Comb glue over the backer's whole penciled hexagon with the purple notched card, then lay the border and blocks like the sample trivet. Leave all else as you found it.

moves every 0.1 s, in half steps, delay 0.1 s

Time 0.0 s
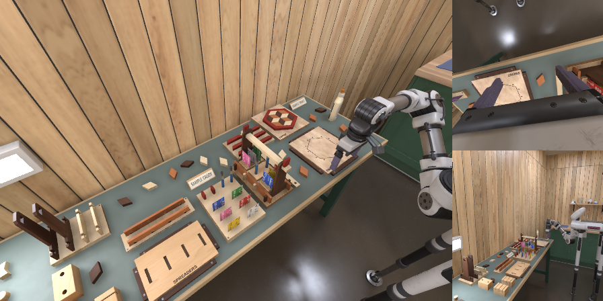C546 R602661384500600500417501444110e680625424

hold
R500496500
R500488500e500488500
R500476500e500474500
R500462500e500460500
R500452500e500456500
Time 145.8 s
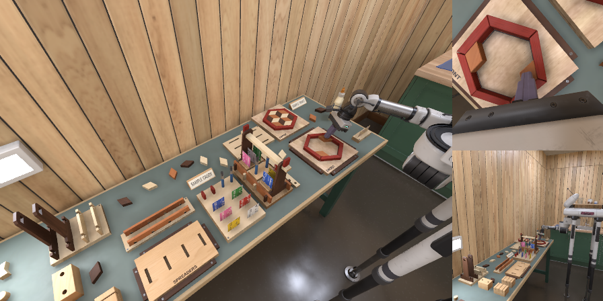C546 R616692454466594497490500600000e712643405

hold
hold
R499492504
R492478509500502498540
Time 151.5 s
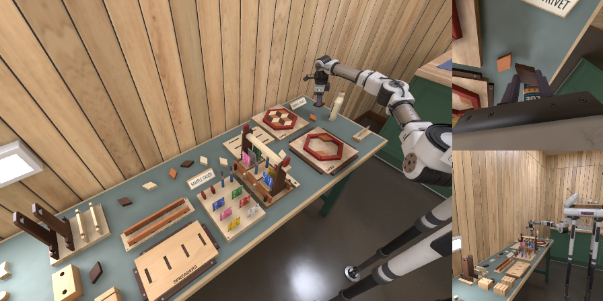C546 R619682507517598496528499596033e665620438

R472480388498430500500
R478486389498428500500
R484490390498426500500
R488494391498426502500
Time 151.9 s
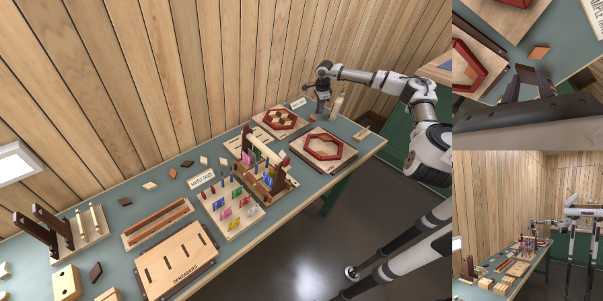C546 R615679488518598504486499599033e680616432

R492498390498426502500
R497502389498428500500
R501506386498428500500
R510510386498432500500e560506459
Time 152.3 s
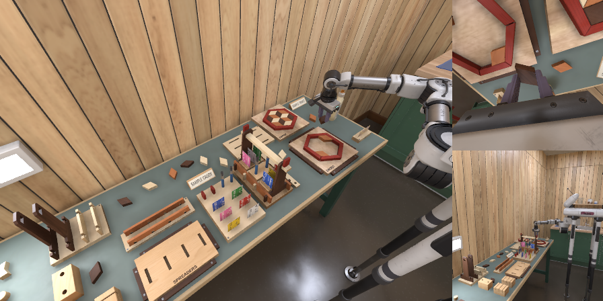C546 R614678466514598511440499580033e692615425

R519518388498436500500
R533528401498446500500
R541536421498458500500
R536536452498474500500
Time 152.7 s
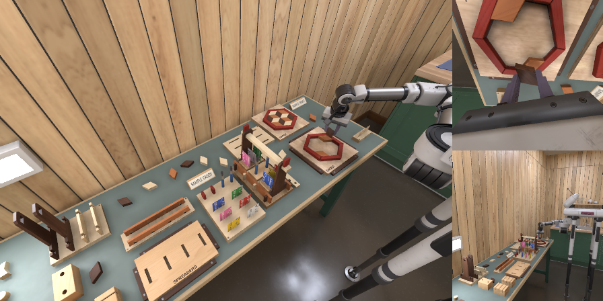C546 R620683443508598516411500547033e704617415

R527532477498488500500
R513520495
hold
hold
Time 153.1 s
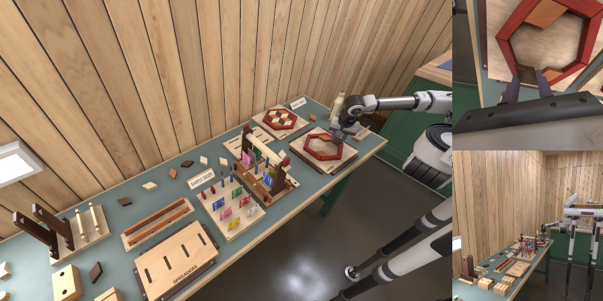C546 R624688441507598516409500542033e707619412

R500500500
hold
R500502500
R500506498
R500512498
R500514498
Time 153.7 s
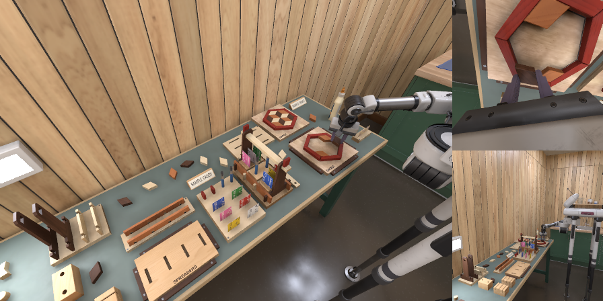C546 R624689440507598516409500542033e707619412

R500512500
R500512500
R502512500
R504510501
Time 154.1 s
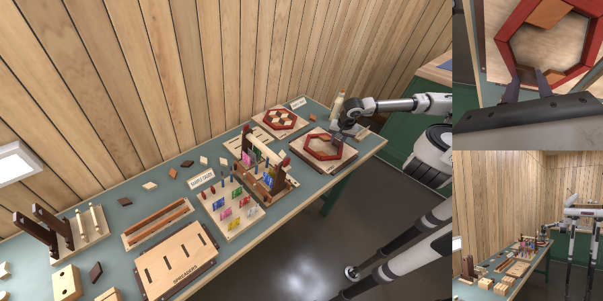C546 R624691440507599516409500542033e707620412

R508508502
R504506503
R500504502500500500510
R498502500500500500506
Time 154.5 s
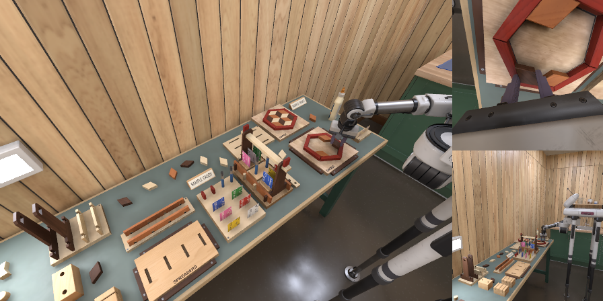C546 R625693441507599516409500542033e708621412

R498500500
hold
hold
hold
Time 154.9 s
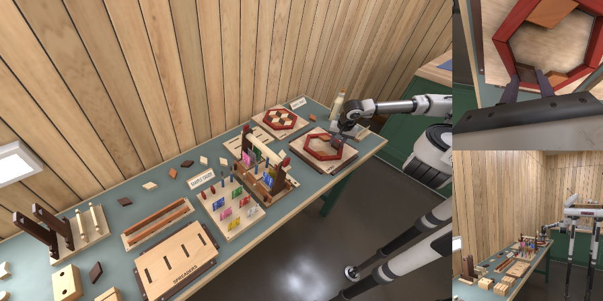C546 R624693441507599516409500542039e708621412

hold
R498498500
R494496499500500500461
hold
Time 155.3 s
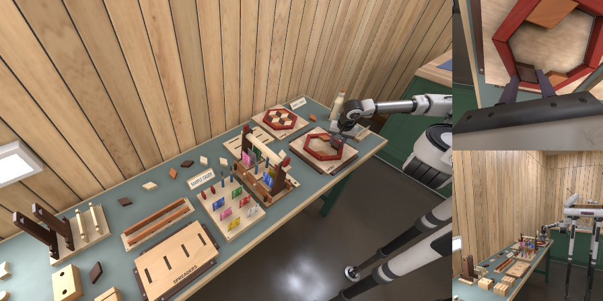C546 R624693441507599516409500542032e707621412

hold
hold
hold
R500504500
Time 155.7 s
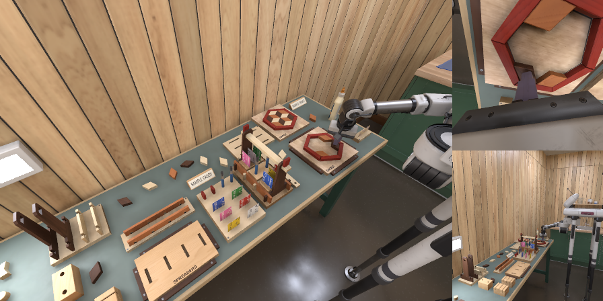C546 R624692441507599516409500542000e707621413

R500510500
R502510500
R508506502
R512506500
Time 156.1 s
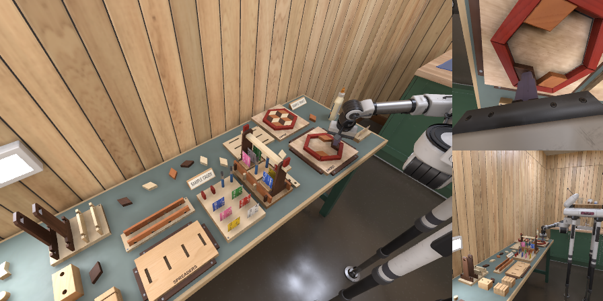C546 R624693441507599516409500542000e707621412

R516506501
R514506501500500498500
hold
hold
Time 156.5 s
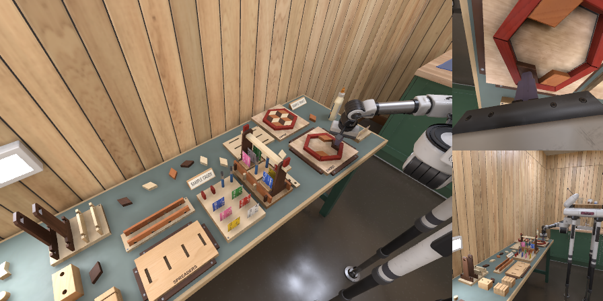C546 R626693441507598516409499542000e709621411

hold
R502490500e500500500
R496474499500498500540
R470460496498492500540
R438456491496484501540
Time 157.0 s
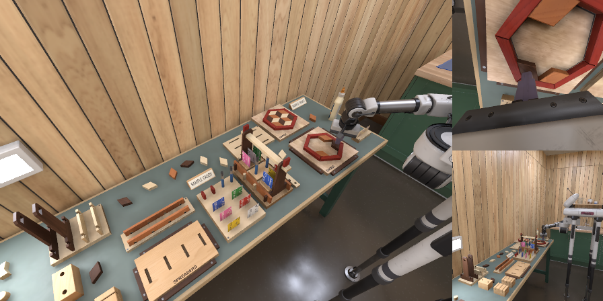C546 R623688440507599515408500539006e708620412

R405464486494472501540
R387476485493462503540
R377484481491456502500
R377490481489454502500e398510569
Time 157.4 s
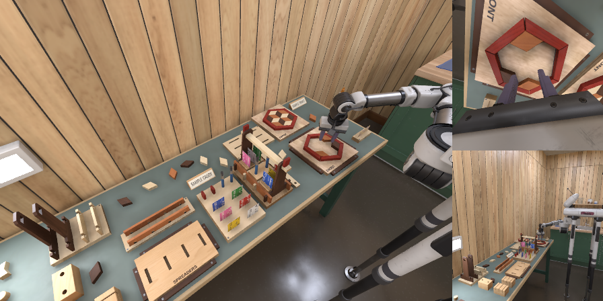C546 R604683437503599512402500518053e692618425

R377496481489452502500e395516562
R377502481489450502500
R378508479490452500500
R382514479490456498500
